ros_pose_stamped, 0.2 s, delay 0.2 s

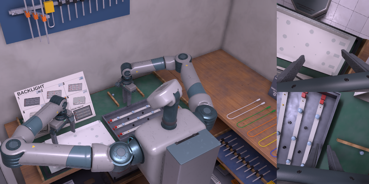R 626 -108 75, -1 0 -100, 98 18 -1, 28. L 483 362 129, 0 0 -100, -50 87 0, 128. Base. Camera -662 613 1393, 65 -41 -64, -51 -86 2
right_pose: {position: {x: 0.6263, y: -0.1076, z: 0.0754}, orientation: {x: -0.640, y: -0.769, z: 0.002, w: 0.006}}
right_gripper: {position: 0.0280}
left_pose: {position: {x: 0.4825, y: 0.3621, z: 0.1290}, orientation: {x: -0.260, y: 0.966, z: 0.000, w: 0.001}}
left_gripper: {position: 0.1280}
base: {forward: 0.0000, left: 0.0000, turn_left: 0.000}

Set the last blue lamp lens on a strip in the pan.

right_pose: {position: {x: 0.7452, y: -0.0980, z: 0.0749}, orientation: {x: -0.682, y: -0.731, z: -0.002, w: -0.002}}
left_pose: {position: {x: 0.4829, y: 0.3620, z: 0.1285}, orientation: {x: -0.260, y: 0.966, z: 0.000, w: 0.001}}
